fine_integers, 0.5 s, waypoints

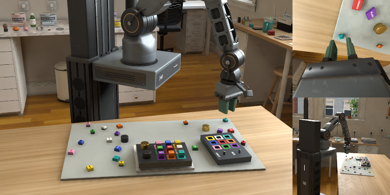R 457 -69 864, -1 0 -100, -50 -87 0, 28. Base. Camera 664 -1268 1392, -38 84 -38, 91 41 1
45663,-6937,86438,30367,-8046,-105,2812,0,0,0

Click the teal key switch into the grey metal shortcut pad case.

45665,-6930,86097,30376,-8020,-91,2812,3,0,-5
